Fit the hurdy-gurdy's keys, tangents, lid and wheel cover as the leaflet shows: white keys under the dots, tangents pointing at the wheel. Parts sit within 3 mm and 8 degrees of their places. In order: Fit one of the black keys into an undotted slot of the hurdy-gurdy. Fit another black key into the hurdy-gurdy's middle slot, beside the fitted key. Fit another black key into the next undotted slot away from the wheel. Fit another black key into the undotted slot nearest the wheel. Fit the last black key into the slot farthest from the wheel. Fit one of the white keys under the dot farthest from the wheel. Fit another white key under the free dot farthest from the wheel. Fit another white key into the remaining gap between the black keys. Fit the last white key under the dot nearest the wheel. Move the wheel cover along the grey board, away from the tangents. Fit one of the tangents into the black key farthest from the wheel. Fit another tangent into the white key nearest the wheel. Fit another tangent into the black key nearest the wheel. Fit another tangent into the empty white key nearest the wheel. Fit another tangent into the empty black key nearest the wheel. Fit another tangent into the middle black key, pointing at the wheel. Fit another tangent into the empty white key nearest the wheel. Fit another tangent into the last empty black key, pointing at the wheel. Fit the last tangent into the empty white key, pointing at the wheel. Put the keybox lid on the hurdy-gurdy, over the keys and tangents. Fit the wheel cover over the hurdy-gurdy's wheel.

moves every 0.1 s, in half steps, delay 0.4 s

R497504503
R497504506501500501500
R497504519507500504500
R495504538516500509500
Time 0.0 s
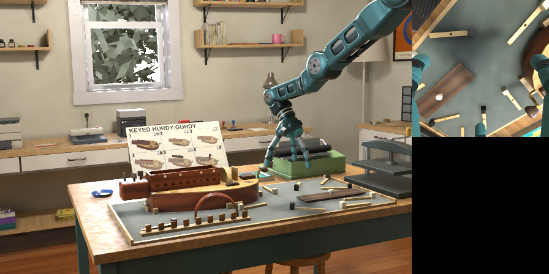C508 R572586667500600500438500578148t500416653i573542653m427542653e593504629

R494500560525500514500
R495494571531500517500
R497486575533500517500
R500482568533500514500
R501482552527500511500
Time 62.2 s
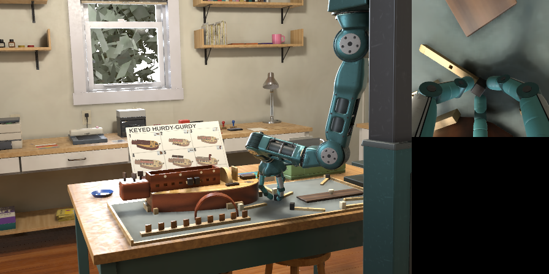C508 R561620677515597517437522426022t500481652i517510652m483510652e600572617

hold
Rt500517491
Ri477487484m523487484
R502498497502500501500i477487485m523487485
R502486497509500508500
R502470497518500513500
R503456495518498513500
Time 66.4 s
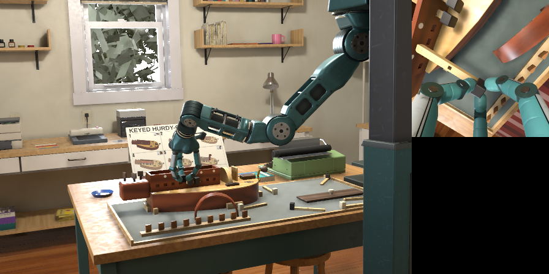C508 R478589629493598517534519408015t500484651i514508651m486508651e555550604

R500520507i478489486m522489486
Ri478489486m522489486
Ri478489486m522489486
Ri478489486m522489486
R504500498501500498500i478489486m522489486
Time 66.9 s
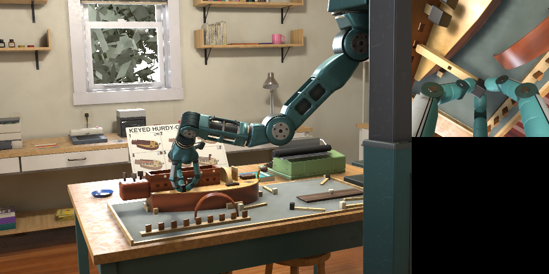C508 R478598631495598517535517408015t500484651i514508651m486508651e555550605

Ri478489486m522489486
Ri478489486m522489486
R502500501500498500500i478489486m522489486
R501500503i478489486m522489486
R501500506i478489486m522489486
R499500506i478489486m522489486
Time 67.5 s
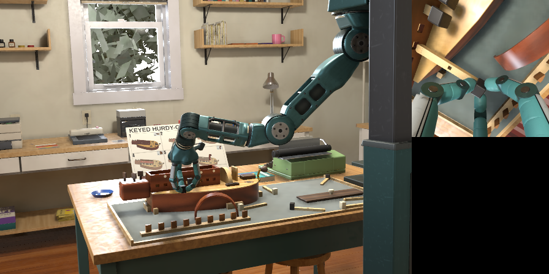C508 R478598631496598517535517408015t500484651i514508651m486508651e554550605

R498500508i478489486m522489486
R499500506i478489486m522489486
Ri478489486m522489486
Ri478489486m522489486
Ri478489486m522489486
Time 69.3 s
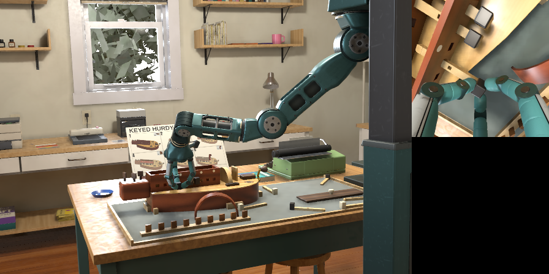C508 R473598644496599517536517408015t500484651i514508651m486508651e550545611

Ri479491488m520491488
Ri479491488m520491488
Rt500510496i484493492m515493492
Rt500503499i494498498m505498498
R504498498t500499500i501500500m499500500
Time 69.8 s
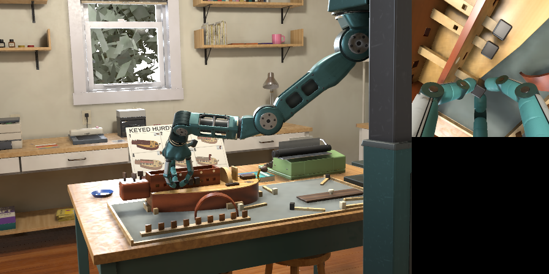C508 R471598649496599517536517408015t500484651i514508651m486508651e548543614

R505484496503500499500
R506470490504500500500
R512474472508500502500
R517488457511500505500
R520502452511500505500t500498500i501501500m499501500
R518510459510500504500t500498501m498501501
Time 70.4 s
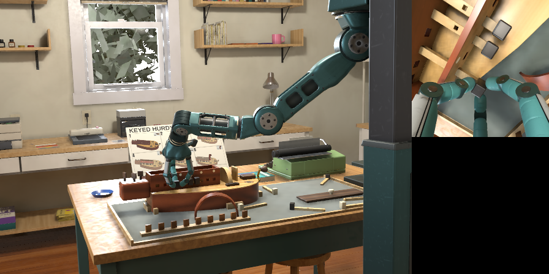C508 R471597649496598517536518408019t500482652i516509652m484509652e548543614

R509520482t500498501i502501501
R501526503t500498501
R496518518
R494508522
R496500518
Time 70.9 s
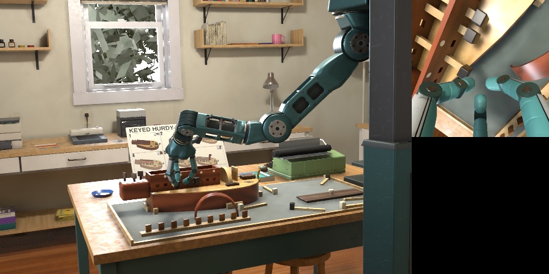C508 R475594639492596525535526410020t500482652i516509652m484509652e553549607

R500498512
hold
R502500501
hold
hold
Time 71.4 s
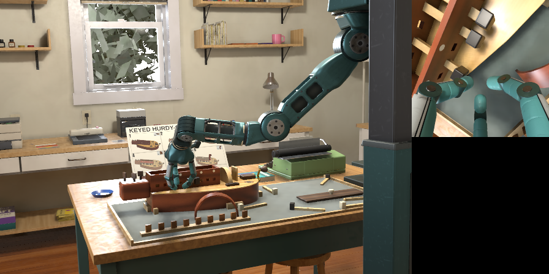C508 R473598643492596526535527410023t500480653i517510652m483510652e552547609

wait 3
R504498498
hold
hold
R504500498
hold
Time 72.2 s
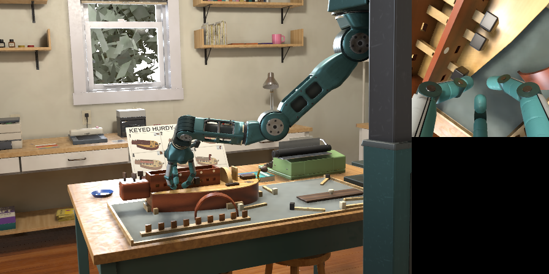C508 R473598644492596526535527410023t500480653i517510652m483510652e552547609

R505492496t500497500i503502500m497502500
R505478491
R509464494t500498500i502501500
R513452501
R525450513500502500500
R541456525499504502500
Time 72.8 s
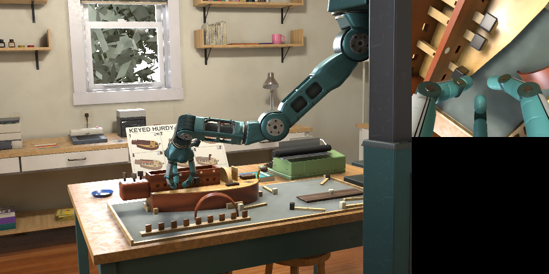C508 R473597644492596526535527410024t500479653i518510652m483510652e552547609

R560466539497506501500
R581472552497508501500
R593480562497510501500
R603486570496514500500
R606492572494516501500
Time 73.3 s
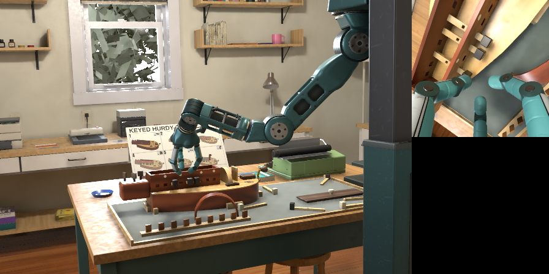C508 R478586647492596525534527410029t500477653i520511652m480511652e555550610

R609496574494516501500
R610500572496516500500
R609500571494518499500
R608500573493520500500
R608500573494520501500
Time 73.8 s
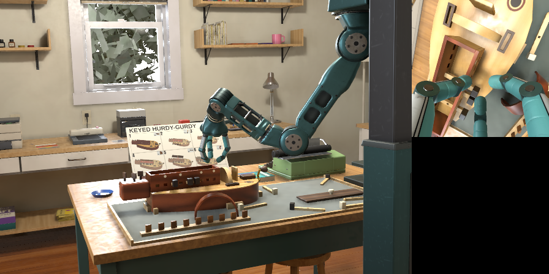C508 R506580666492597521522522405029t500477653i520511652m480511652e570561619

R609502574494520501500
R608502573494520499500
R608500573494520499500
R608500573493522500500
R607500570493522500500
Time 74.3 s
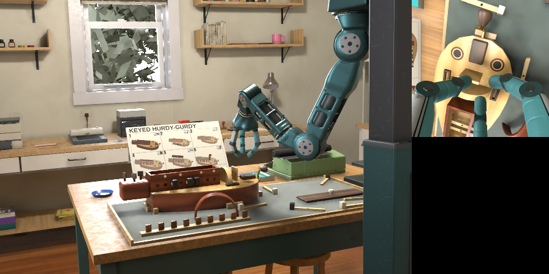C508 R532580684494598517507517402029t500477653i520511652m480511652e584566627

R609500571494520499500
R608500573496520500500
R609500574496520500500
R609500574495520497500
R608500573495520497500
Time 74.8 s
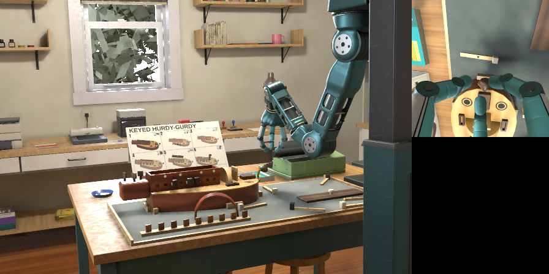C508 R564580706496599510486509401029t500477653i520511652m480511652e593567637

R609502571497518498500
R610504573497516498500
R607510570497516498500
R604516568498514499500
R593524562498512499500
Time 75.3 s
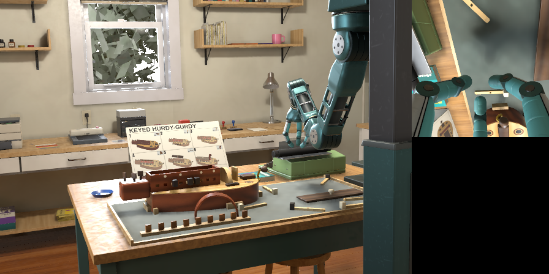C508 R593580727498600504468503405029t500477653i520511652m480511652e602562651

R579530551498510499500
R561538538501508498500
R537548523
R518562509501502498500
R504578500
